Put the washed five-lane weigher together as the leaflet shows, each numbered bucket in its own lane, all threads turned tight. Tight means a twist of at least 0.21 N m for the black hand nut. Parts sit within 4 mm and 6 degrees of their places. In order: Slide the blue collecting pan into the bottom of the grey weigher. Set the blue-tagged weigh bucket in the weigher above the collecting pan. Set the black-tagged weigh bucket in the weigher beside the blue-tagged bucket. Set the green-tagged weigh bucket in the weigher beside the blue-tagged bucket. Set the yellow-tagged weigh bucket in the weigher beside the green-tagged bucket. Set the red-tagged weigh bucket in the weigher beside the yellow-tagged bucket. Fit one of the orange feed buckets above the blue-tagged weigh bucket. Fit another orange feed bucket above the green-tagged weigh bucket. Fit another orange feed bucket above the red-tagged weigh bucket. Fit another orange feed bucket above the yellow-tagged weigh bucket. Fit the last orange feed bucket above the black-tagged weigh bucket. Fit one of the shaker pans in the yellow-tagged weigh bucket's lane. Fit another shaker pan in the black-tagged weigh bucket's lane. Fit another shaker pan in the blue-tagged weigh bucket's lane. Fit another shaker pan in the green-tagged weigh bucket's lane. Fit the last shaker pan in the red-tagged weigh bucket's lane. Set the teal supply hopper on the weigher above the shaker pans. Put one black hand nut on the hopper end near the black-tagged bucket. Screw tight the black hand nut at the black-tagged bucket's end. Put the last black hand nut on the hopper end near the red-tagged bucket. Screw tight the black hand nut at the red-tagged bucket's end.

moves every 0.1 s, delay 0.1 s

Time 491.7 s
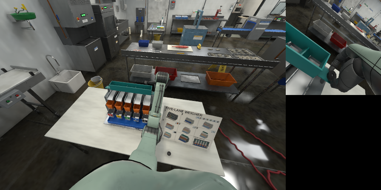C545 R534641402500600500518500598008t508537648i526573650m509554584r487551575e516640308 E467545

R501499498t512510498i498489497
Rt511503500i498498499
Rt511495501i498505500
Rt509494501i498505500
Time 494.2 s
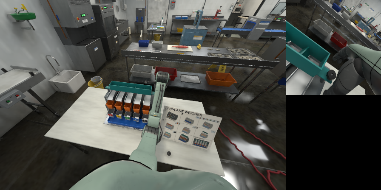C545 R534641402500600499517501599113t520490648i531622650m508622650r487549580e517639309 E467545

R500500500501495500500t499506500i500494500m500495500
R500500499500494500500i500491500m500491500
R500500499500494500500t500506500i500490500m500489500
R500500500500494500500t500507500i500490500m500489500
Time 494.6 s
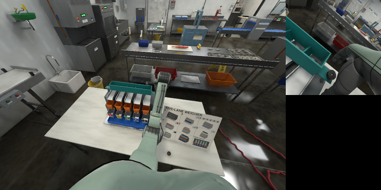C545 R534641402500600500509500600099t519498649i531614650m508618650r487549580e518639309 E467545

R500500500500494500500t500509500i500489500m500489500
R500500500500494500500t500510500i500489500m500489500
R499500499500494500500t500510500i500489500m500489500
R500500499500495500500t500510500i500489500m500489500
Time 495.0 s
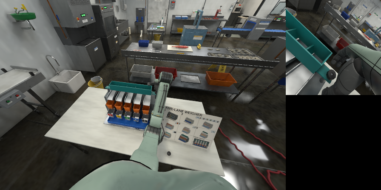C545 R534641402500600500499500600072t519509649i531599650m508602650r487549580e520639309 E467545

R500500500500495501500t500509500i500489500m500489500
R500500500500495500500t500509500i500495500m500489500
R500500500500497500500t500509500i500495500m500495500
Rt500508500i500497500m500495500
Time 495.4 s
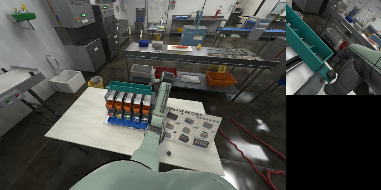C545 R534641402500600500492500600051t519519649i530588650m508590650r487549580e521638309 E467545

Rt500505499i500494499m500496499r500500499
Rt500500499i500498500m500499500r500499500
Rt500502500i500496500m500497500
Rt500503500i500496500m500496500
